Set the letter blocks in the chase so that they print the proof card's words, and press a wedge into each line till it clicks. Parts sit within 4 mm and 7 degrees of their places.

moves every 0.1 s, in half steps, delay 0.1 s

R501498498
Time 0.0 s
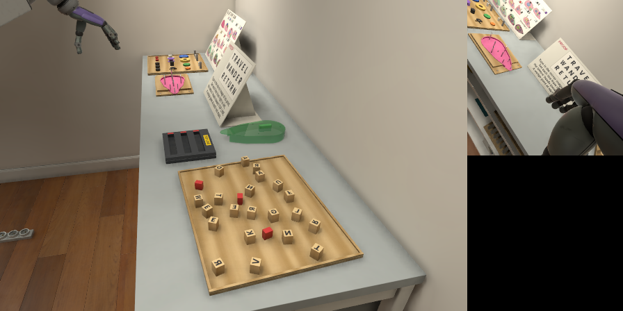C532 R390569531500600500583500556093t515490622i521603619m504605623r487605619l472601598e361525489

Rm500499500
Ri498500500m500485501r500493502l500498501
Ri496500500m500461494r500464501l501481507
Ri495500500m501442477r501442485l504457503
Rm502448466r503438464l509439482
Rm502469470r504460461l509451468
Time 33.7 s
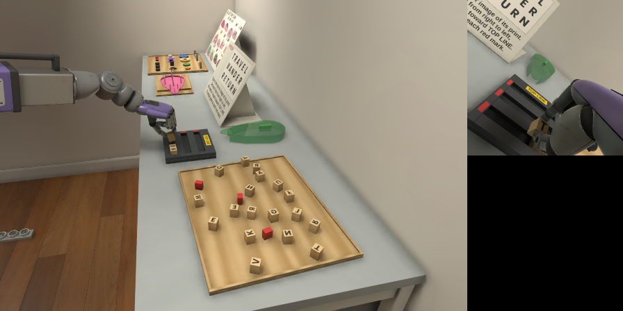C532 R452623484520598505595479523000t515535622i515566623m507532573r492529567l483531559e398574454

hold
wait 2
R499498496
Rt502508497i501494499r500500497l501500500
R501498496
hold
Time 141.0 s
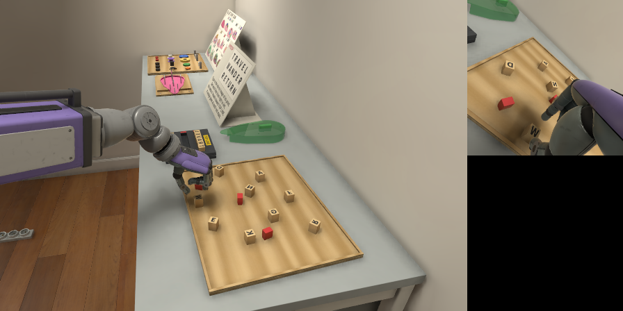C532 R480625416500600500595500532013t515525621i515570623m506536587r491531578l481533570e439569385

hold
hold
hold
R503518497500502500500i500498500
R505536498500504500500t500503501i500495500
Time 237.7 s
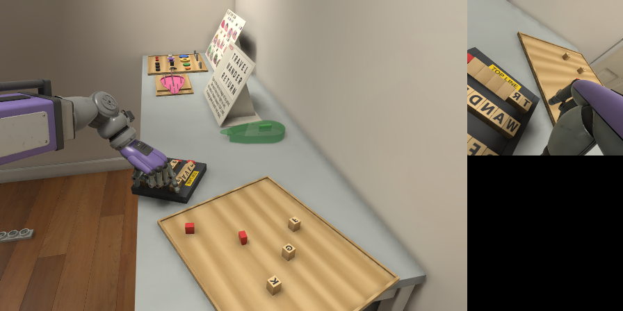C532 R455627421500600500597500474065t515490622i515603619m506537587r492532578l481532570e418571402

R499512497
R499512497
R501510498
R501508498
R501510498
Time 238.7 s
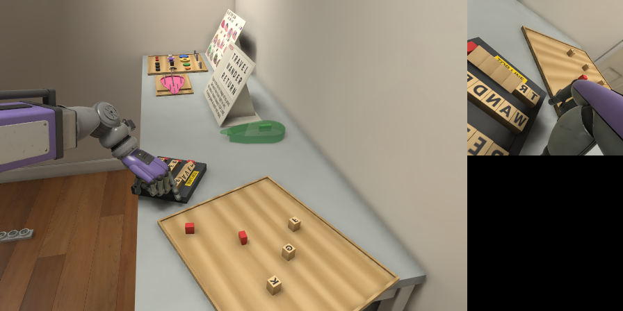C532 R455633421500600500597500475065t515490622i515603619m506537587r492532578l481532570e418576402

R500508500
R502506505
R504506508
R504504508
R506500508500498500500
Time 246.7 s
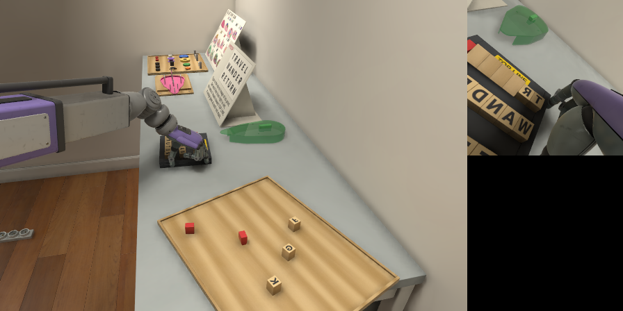C532 R471636463500600499599500516060t515490622i518593621m506537587r492532578l481532570e435580434

R500502530t518505500
R500502532i505499500
R500502532502498501500t518505501
R500502532502496501500
R500500532i506499501
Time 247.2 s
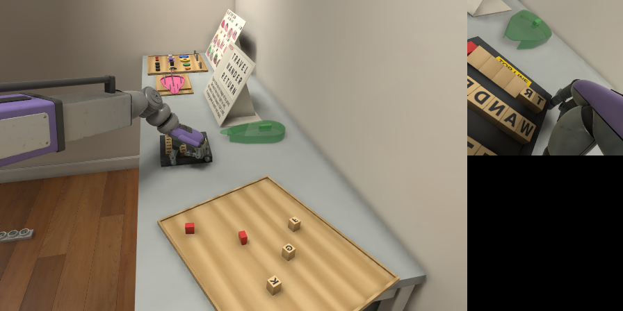C532 R472636466500600500598500519059t513490622i515593620m506537587r492532578l481532570e435580436

R500500530500498500500
R499502521i507498501
R500502513
R501502504
R501502503
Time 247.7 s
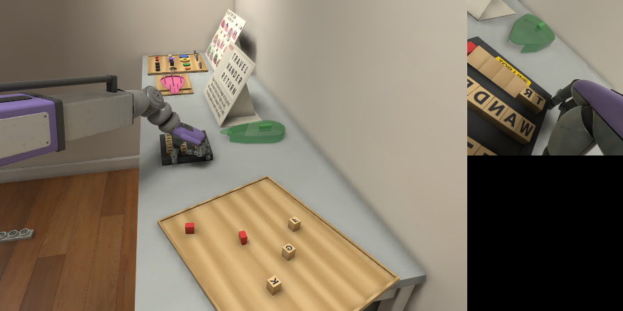C532 R472636468500600500598500521060t514490622i516593621m506537587r492532578l481532570e436580437

R500502500
R501500498
R501500496i503498501
R502500494t512505500
R503500492
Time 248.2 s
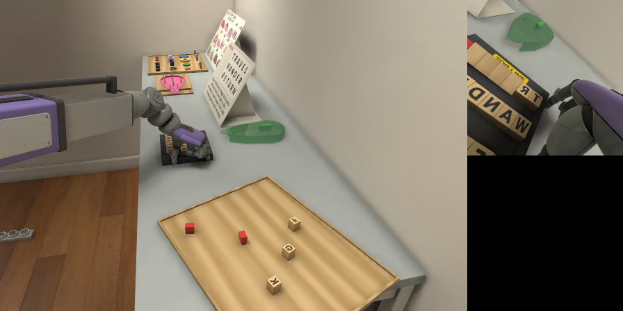C532 R473636466500600500598500521059t521490622i521591622m506537587r492532578l481532570e436580434

R502500494t508504500i497503499
Rt505503500i495510497
Rt503502500i494512497
Rt501502501
Rt499503501
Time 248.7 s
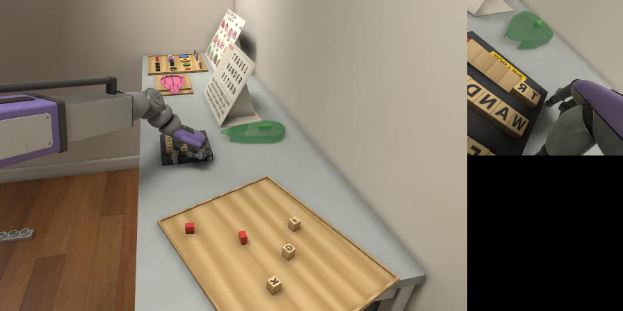C532 R473636465500600500598500521061t524492622i517601619m506537587r492532578l481532570e436580434

R501496492t493505500i499498500
R503494480t493508500i500494502
R505486474t494509499i500491502
R505476479t497510499i500492502
R503462486t499511500i500493502
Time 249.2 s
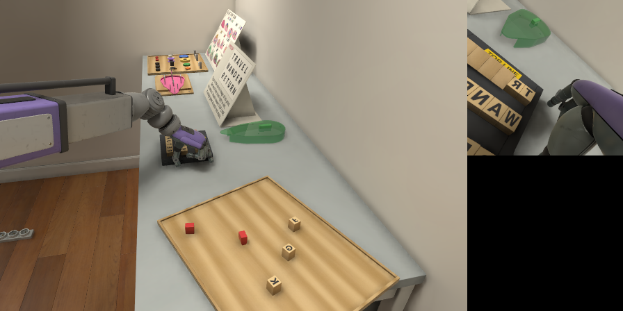C532 R474634462500600500598500520049t516502622i516596621m506537587r492532578l481532570e437578430

R501450492t499510500
R503450480500512500500t500508500i500494501
R508456458500532500500t500506500i500492501
R514472435500550500500t500504500i500490501
R514488420500558500500t500503500i500490500
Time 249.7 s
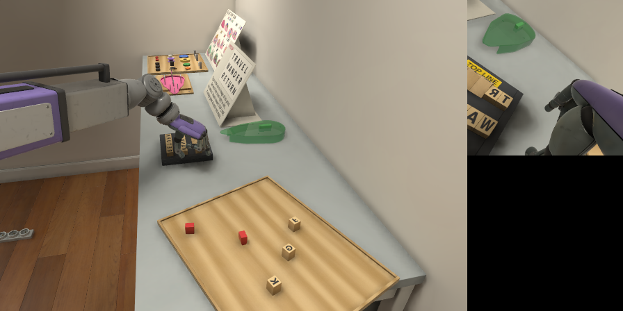C532 R475624457500600500599500510033t515514622i516587622m506537587r492532578l481532570e436570428

R517500413500560500500t500503500i500490500
R515504412497560501500t500504500i500490500
R517504413497560501500t500506500i500494500
R517504413498560499500t500506500
R516508415498560499500t500506500i499497500
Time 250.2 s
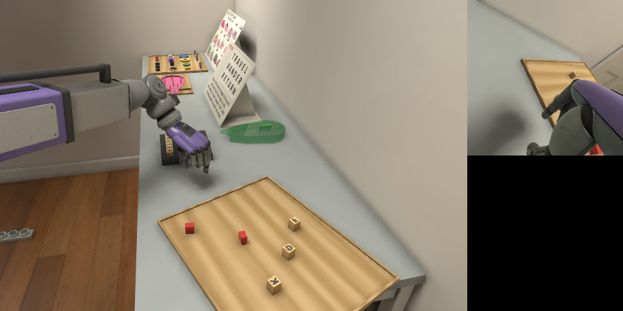C532 R479624434499600501589501454019t515521622i516572623m506536587r492532578l481532570e442569420

R514510420498556499500t500503500
R511512436497546501500t500503500i500497500
R507516454497534501500t500504499i500497500m500500499l501500500
R505514472498522499500t500508498i501493499m500498496r500499496l501499497
Rt500501500i500499500m500500499r500499500l501500501
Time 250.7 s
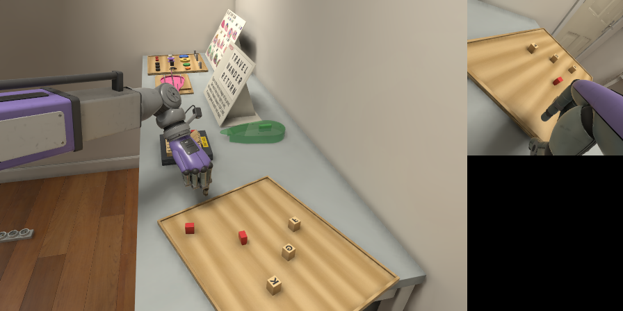C532 R482627419499600501565501424012t515526622i515569623m506536587r492532578l482532570e448571416

Ri500501500m500500501r500500501
Rl500501502
hold
R499504497t500502500i500499500
R499522497t500505500i500497500
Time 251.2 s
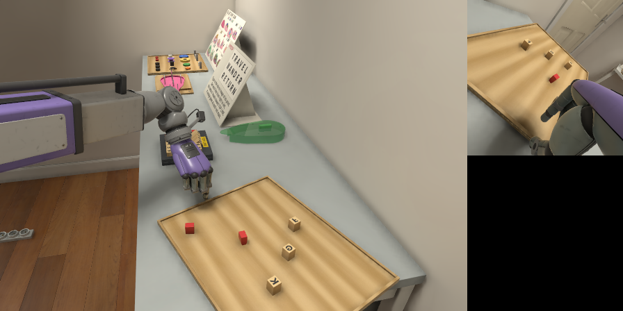C532 R483628417500600500562500421010t515527622i515568623m506536587r492531578l482532570e449573416

R499538497t500505500
R501536498t499505500i500496500
R501522498t500504500i501496499
R501510498t500504500i501495499
Rt500504500i500498500
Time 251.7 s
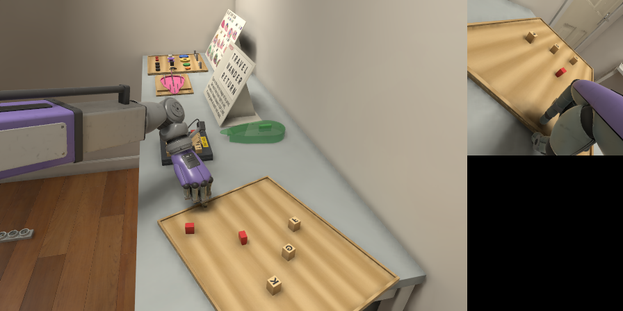C532 R483635417500600500562500421000t515534622i516561622m506536587r492531578l482532570e449579417

Rt500504500i499503501
Rt500504500i499503501
Rt500504500i500499500
Rt500504500i501496499
Rt500505500i501495499
Rt500500499
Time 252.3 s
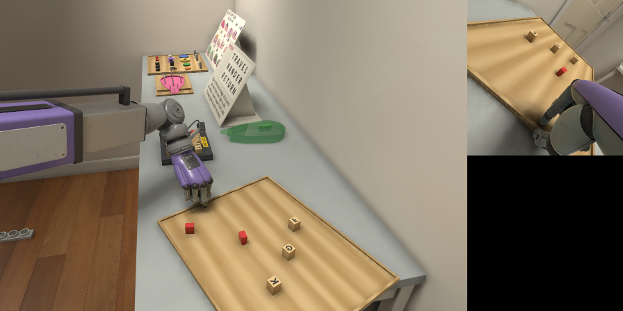C532 R483635417500600500562500421000t515539623i516560622m506536587r492531578l482532570e449579417

Ri499504501
hold
Ri499503501
Rt499500500i500498500
Rt500499500i501496499
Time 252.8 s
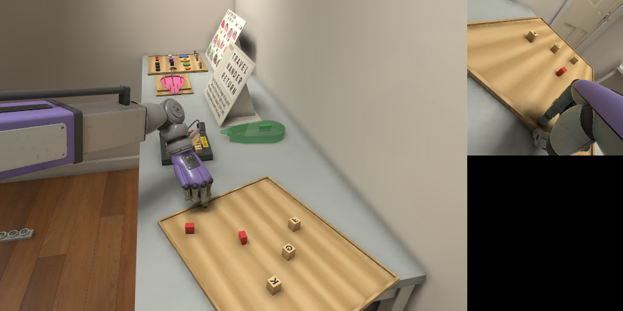C532 R483635417500600500562500421000t515538622i516562622m506536587r492531578l482532570e449579417

Ri501495499
hold
Ri499504501
Rt500499500i499504501
Ri499500500
Ri501496499
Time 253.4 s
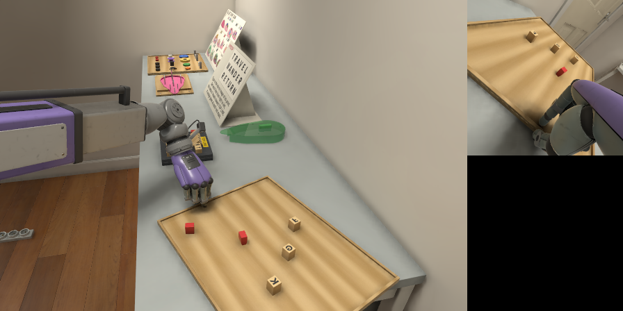C532 R483635417500600500562500421000t515537622i516562622m506536587r492531578l482532570e449579417

hold
Ri501497499
Ri499500500
Ri499507501
hold
Ri499505501
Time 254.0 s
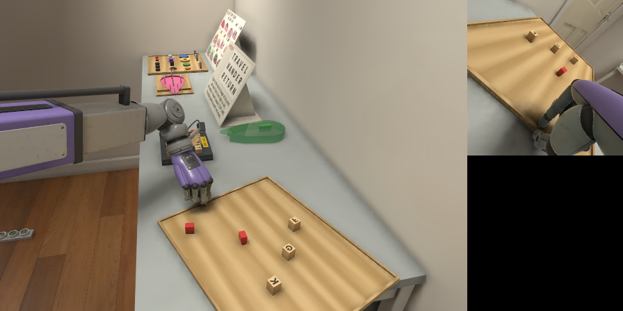C532 R483635417500600500562500421000t515537622i516560622m506536587r492531578l482532570e449579417

Ri499503501
hold
Ri500499500
Ri501496499
Rt500499500i501495499
Ri500498499
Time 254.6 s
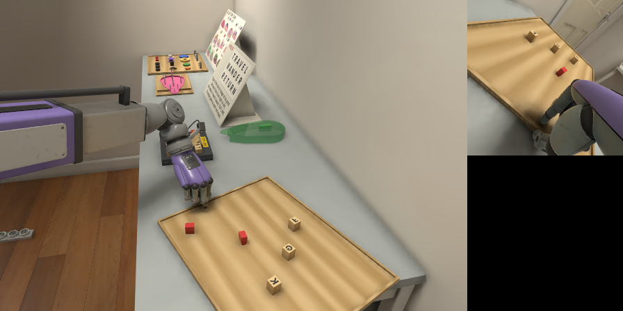C532 R483635417500600500562500421000t515536622i516562622m506536587r492531578l482532570e449579417

Ri499503500
Rt500499500i499504501
Ri499505501
hold
Ri500498500
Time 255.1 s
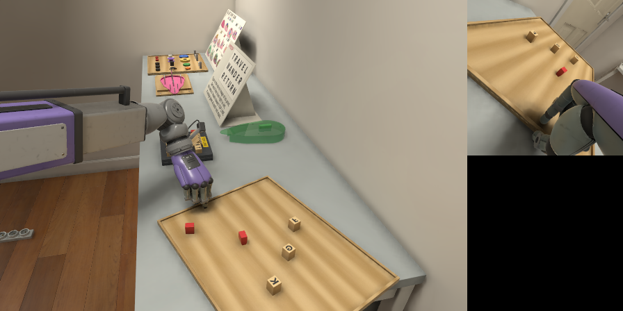C532 R483635417500600500562500421000t515535622i515565623m506536587r492531578l482532570e449579417

Ri501496499
Ri501495499
Rt500499500
Ri499503500
Ri499504501
hold
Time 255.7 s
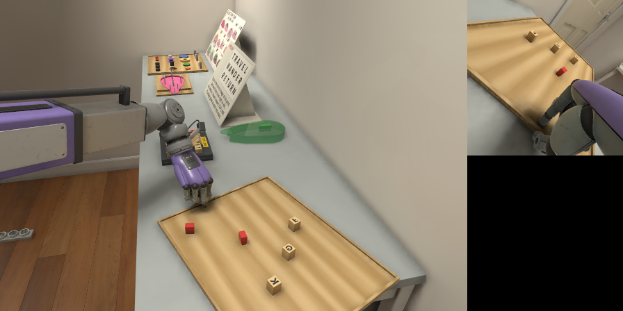C532 R483635417500600500562500421000t515534622i516562622m506536587r492531578l482532570e449579417

hold
Ri500498500
Ri500496499
Ri501495499
Rt500499500i500498499
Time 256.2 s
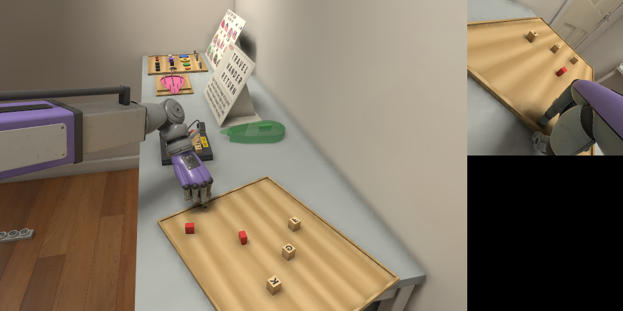C532 R483635417500600500562500421000t515534622i516561622m506536587r492531578l482532570e449579417

Ri499503500
Ri499504501
Ri499505501
hold
Ri500498500
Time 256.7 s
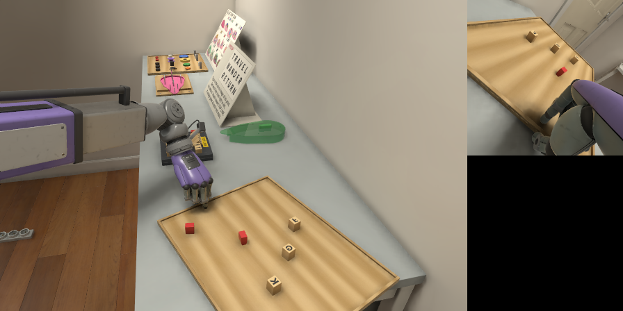C532 R483635417500600500562500421003t515533622i515566623m506536587r492531578l482532570e449579417

Ri500496499
Ri500495499
Ri500498500
Rt500499500i499502500
Ri499502500
Ri500501500
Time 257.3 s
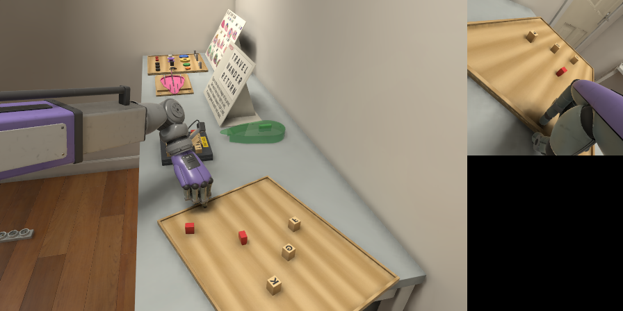C532 R483635417500600500562500421002t515533622i516563622m506536587r492531578l482532570e449579417

Ri500502500
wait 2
Ri499502501
hold
Rt501503499i500503500r500500499
Rt501509498i501495499m500499497r500499497l501499498
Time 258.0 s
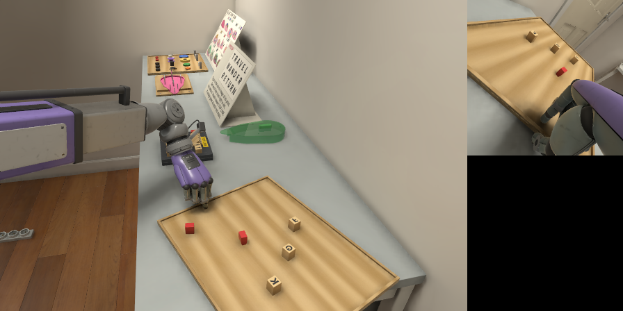C532 R483635417500600500562500421003t515533621i515567623m506536587r492531578l482532570e449579417

Rt502515496i502488498m500498496r500499496l501499496
Rt500498501i500498500m500500501r499500500l500500501
Rt499494502i499502500m500501502r500501502
Ri500501500
Ri501497499
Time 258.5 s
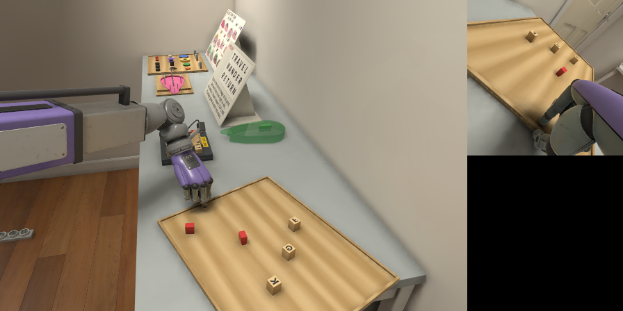C532 R483635417500600500562500421000t515535622i516562622m506536587r492532578l482532570e449579417

Ri500502500
Ri499504501
Ri499505501
hold
Ri500498500
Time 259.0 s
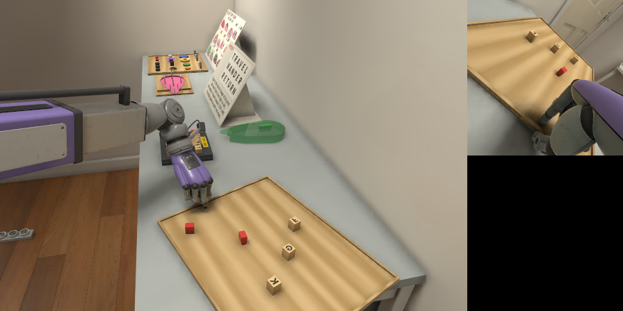C532 R483635417500600500562500421002t515534622i515565623m506536587r492532579l482532570e449579417

Ri500496499
Ri500495499
Ri500497499
Ri499502500
Ri499504501
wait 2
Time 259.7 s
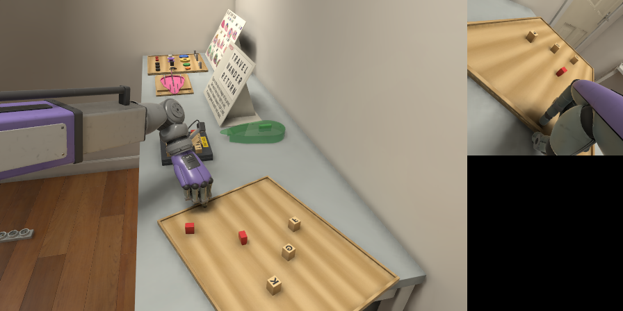C532 R483635417500600500562500421001t515534622i516564622m506536587r492532579l482532570e449579417

Ri500498500
Ri500496499
Ri500495499
Ri500497499
Ri499503500
hold
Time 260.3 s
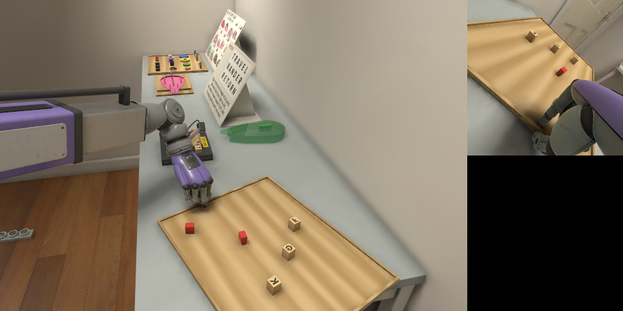C532 R483635417500600500562500421000t515534622i516560622m506536587r492532579l482532570e449579417

Ri499505501
Ri499504501
hold
Ri500499500
Ri500496499
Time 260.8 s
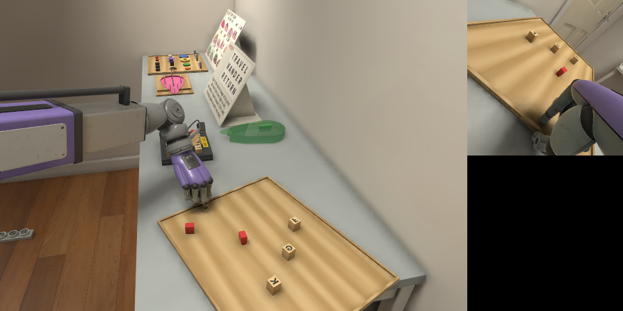C532 R483635417500600500562500421002t515534622i515566623m506536587r492532579l482532570e449579417

Ri501495499
Ri500497500
Ri499502500
Ri499503500
Ri500499500
Ri500496499
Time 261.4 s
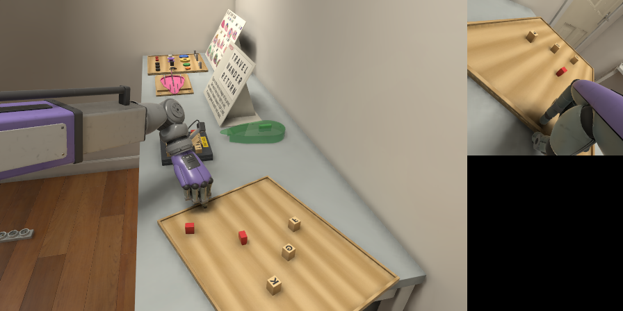C532 R483635417500600500562500421001t515534622i516564622m506536587r492532579l482532570e449579417

hold
Ri500497499
Ri499503501
Ri499505501
hold
Ri500499500
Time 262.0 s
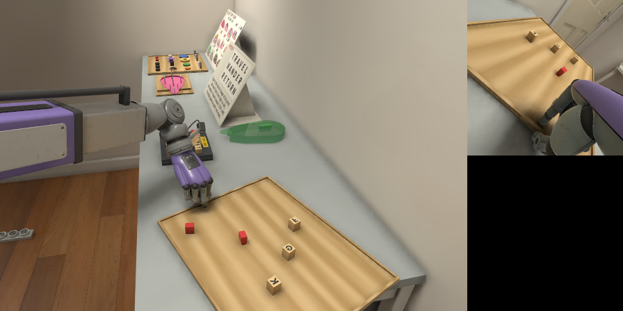C532 R483635417500600500562500421001t515534622i516563622m506536587r492532579l482532570e449579417

Ri500496499
hold
Ri500499500
R499500502i500501500
R499500508
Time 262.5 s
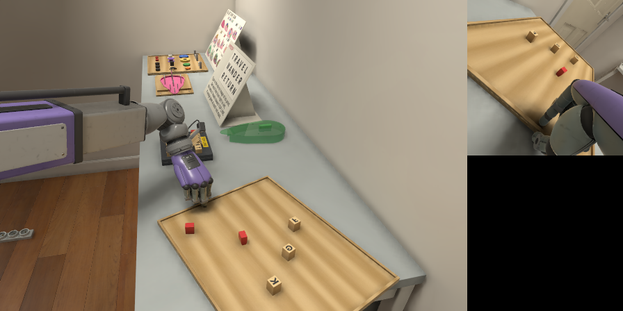C532 R483635417500600500562500421000t515534622i516561622m506536587r492532579l482532570e449579417

R499498516500502500500i500501500
R497498520
R499498523502502501500
R500500523502504501500
R502500524i500495499
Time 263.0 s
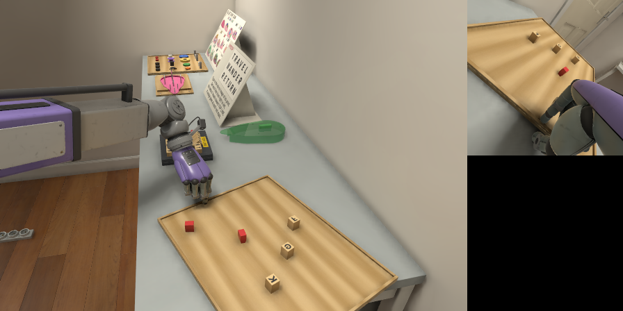C532 R482635422500600500560500420002t515534622i515565622m506536587r492532579l482532570e449579421

R502500524500504500500i501494499
R502500524
R502500524499502502500i501494499
R504498525502504501500
R504498525502504501500i501495499
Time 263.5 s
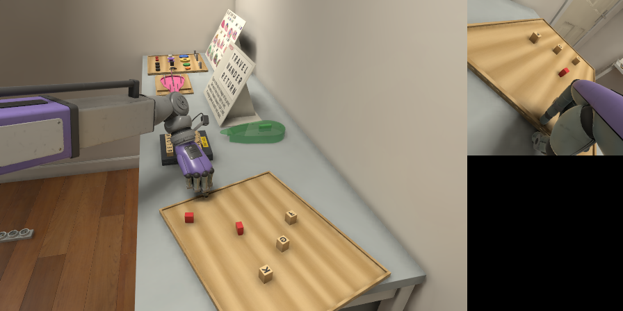C532 R483635429500600500557500418000t515534622i516562622m506536587r492532579l482532570e451579429

R505500523i501494498
R505500523500502500500i501494498
R505498523500504500500i501494498
R502498524500504500500i501494499
R502498524500504500500i501493498
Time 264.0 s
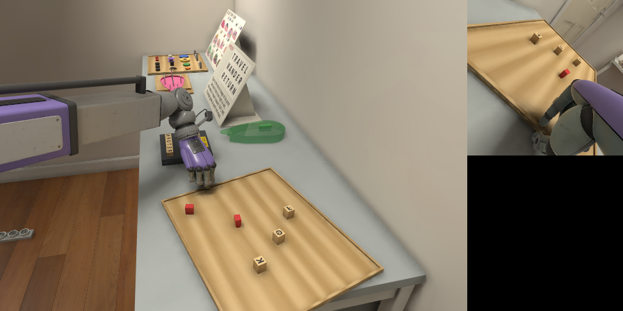C532 R484635436500600500555500416000t515534622i517558621m506536587r492532579l482532570e453579436

R505502523i501493498
R507502523502502501500i501491497
R505502523502504501500i501493498
R505502523i501494498
R504500525500504500500
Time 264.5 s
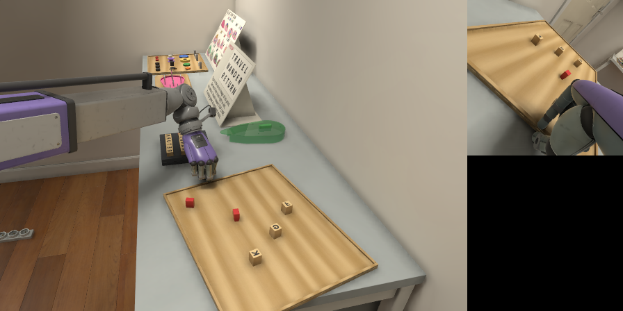C532 R485635442500600500552500415000t515534622i517553619m506536587r492532579l482532570e455579441

R507500523
R507500523502504501500
R507500522
R507500523500504500500
R507500523
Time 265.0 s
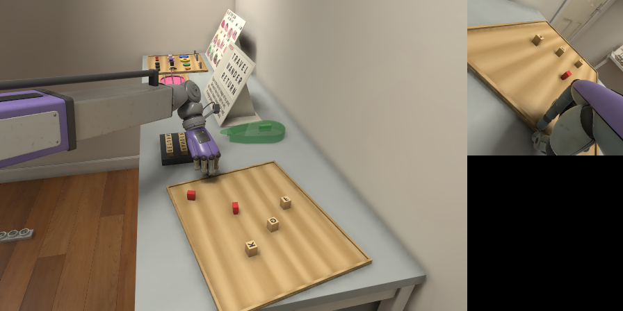C532 R487635449499600500549500413000t515534622i518551619m506536587r492532579l482532570e458580450

R507500523500502500500
R507500522502504501500
R509500522
R509500522501504498500
R509500522
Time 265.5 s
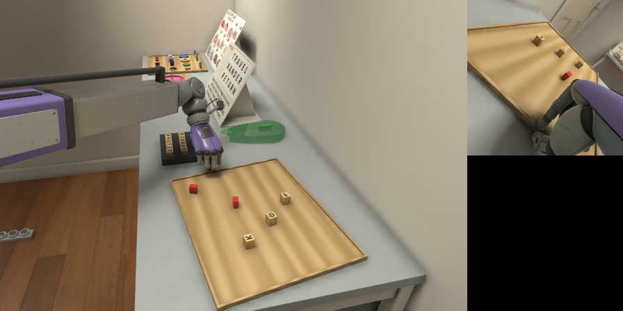C532 R488635454499600500547500412000t515534622i518551619m506536587r492532579l482532570e460580455

R509500524500502500500
R507500522502502501500
R507500517502504501500
R504500512
R503500510
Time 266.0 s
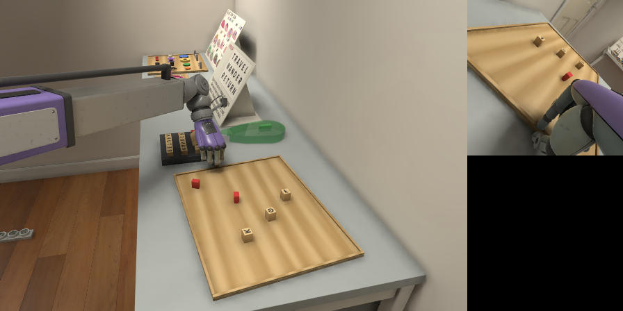C532 R490635460500600500544500410000t515534622i517552619m506536587r492532579l482532570e463580462

R502500505
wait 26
R501498498
hold
hold
hold
hold
hold
hold
hold
Rt500494500i500501501
Ri499504501
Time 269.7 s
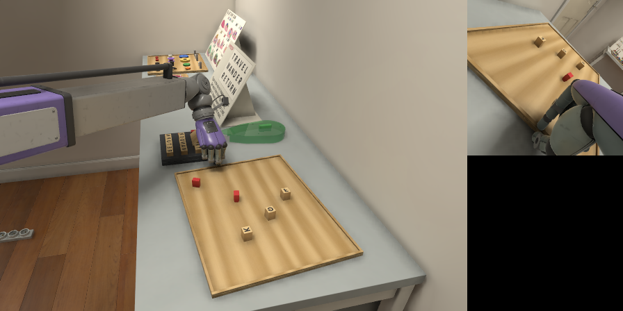C532 R491635461500600500544500410000t515533622i518552619m506536587r492532579l482532570e463580462

Ri499505501
Rt500497500i499507502
Ri499507502
R499490497i499507502
R499480497i499506501
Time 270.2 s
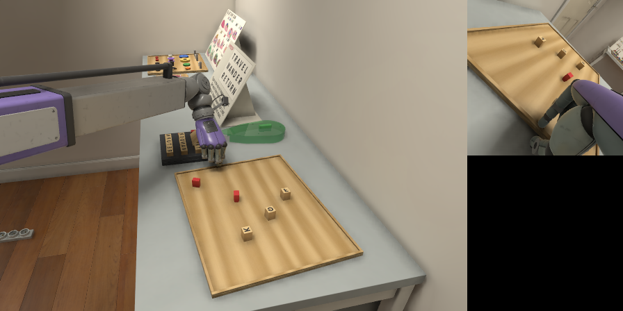C532 R491635461500600500544500410005t515528622i516559621m506536587r492532579l482532570e463579462

R501466498i499506501
R501456498i499506501
R501450498500498500500i499505501
R497448501502492501500
R490458516505478504500
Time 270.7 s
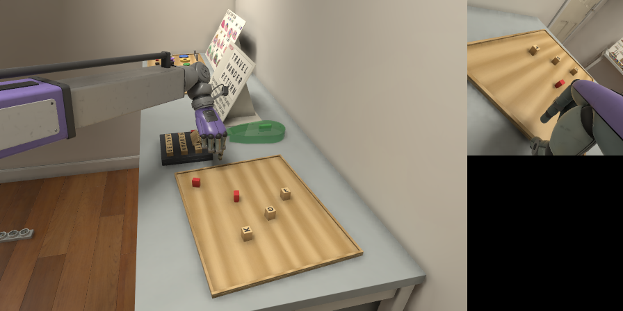C532 R491624461499600500547501412009t515527622i515567623m506536587r492532579l482532570e463570462

R481468536509460505500i500501500
R476482551509448505500
R474488557510444508500
R473494561509442510500
R472496562509440510500
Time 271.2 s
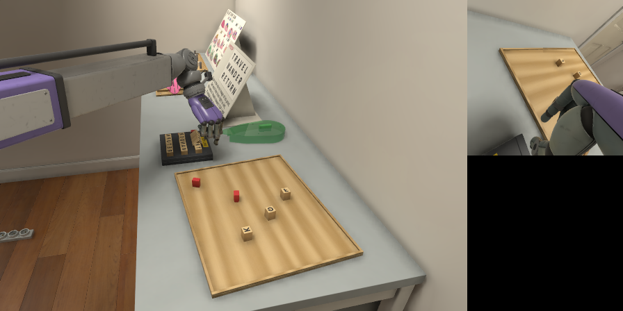C532 R485620473492600505576509436010t515527622i515567623m506536587r492532579l482532570e455565462

R472498564509440511500
R472496564508440513500
R472498564506440513500
R472500562504442512500
R473506561504444512500
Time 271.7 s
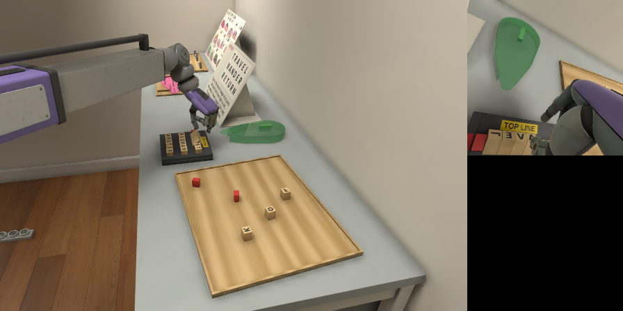C532 R477620491478598501597522489010t515527622i515567623m506536587r492532579l482532570e450562467

R477510555502448513500
R482514540501458511500
R490516524502470507500
R495512509502482505500
R499504502
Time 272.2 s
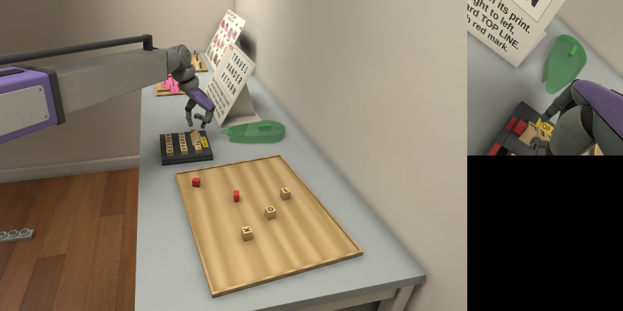C532 R472623501471596493593530521010t515527622i515567623m506536587r492532579l482532570e451564472

hold
hold
hold
R499502497
R501506498
R501508498
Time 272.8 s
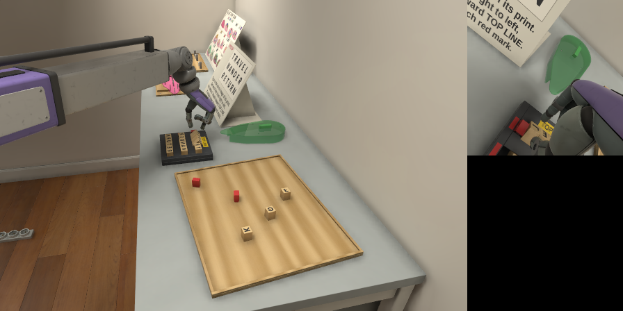C532 R472625501471595493593530521010t515527622i515567623m506536587r492532579l482532570e452565472

R501508496
R501508496
R499508497
R499510497
R497510497
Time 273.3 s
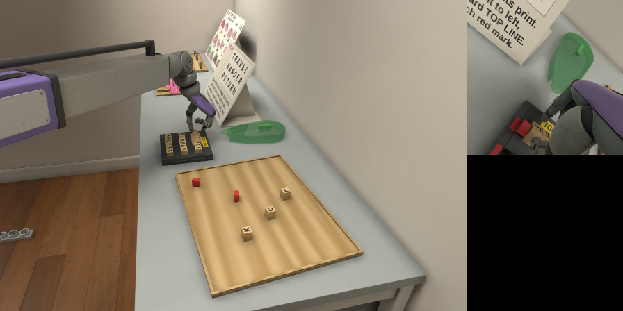C532 R473628501471595493593530521010t515527622i515567623m506536587r492532579l482532570e452568472

R497508497
R497506497
R497504497
R497502497
hold
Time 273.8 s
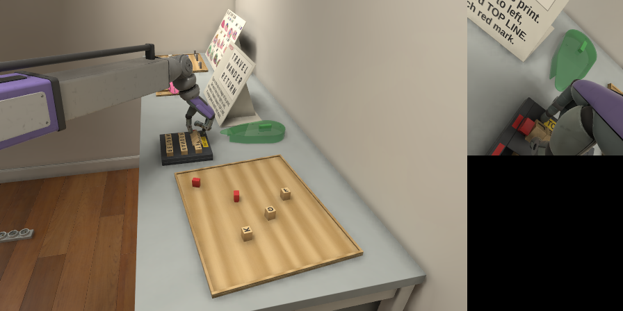C532 R472630501471595493593530521010t515527622i515567623m506536587r492532579l482532570e451570471

hold
Rt501503500
Rt500505500i500498500
hold
Rt500504500i500497500
Rt500504500i500496500
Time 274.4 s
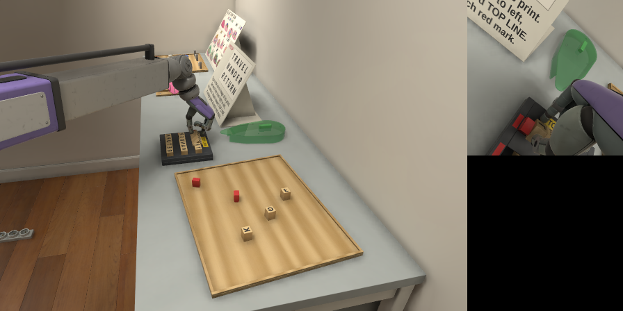C532 R472630501471595493593530521004t515532622i515566623m506536587r492532579l482532570e451570471

Rt501500500i500499500
Rt501504498i501495499m500499499r500499498l501500499
Rt501506498i501494499m500498496r500499496l501499496
hold
Rm500498496r500499496l501499496
Rm500498496r500499496l501499496
